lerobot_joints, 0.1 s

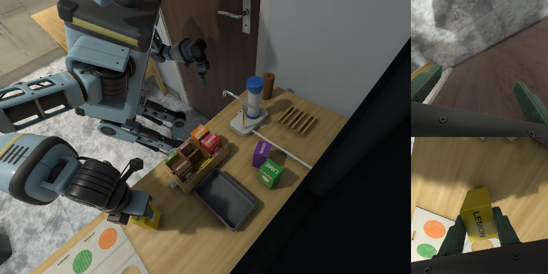R joints 93 136 -78 121 -76 73 -96, 161 -611 888, -1 0 -100, 99 -17 -1, 40. L joints 23 28 -17 128 24 -108 32, 318 252 631, 0 0 -100, 0 100 0, 110. Torso joints 336. Base. Camera 412 -752 1399, -11 58 -81, 99 -3 -15
{"right_j1.pos": 93.5, "right_j2.pos": 136.3, "right_j3.pos": -77.7, "right_j4.pos": 120.6, "right_j5.pos": -76.4, "right_j6.pos": 73.5, "right_j7.pos": -95.9, "right_grip.pos": 36, "left_j1.pos": 22.7, "left_j2.pos": 27.7, "left_j3.pos": -17.5, "left_j4.pos": 128.3, "left_j5.pos": 24.3, "left_j6.pos": -108.5, "left_j7.pos": 31.6, "left_grip.pos": 100, "t1.pos": 336.2, "forward.pos": 0.0, "left.pos": 0.0, "turn_left.pos": 0.0}

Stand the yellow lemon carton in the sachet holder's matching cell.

{"right_j1.pos": 91.4, "right_j2.pos": 136.9, "right_j3.pos": -67.8, "right_j4.pos": 121.7, "right_j5.pos": -71.2, "right_j6.pos": 79.4, "right_j7.pos": -89.1, "right_grip.pos": 34, "left_j1.pos": 22.7, "left_j2.pos": 27.7, "left_j3.pos": -17.5, "left_j4.pos": 128.2, "left_j5.pos": 24.3, "left_j6.pos": -108.4, "left_j7.pos": 31.6, "left_grip.pos": 100, "t1.pos": 336.6, "forward.pos": -0.1, "left.pos": 0.0, "turn_left.pos": 0.0}
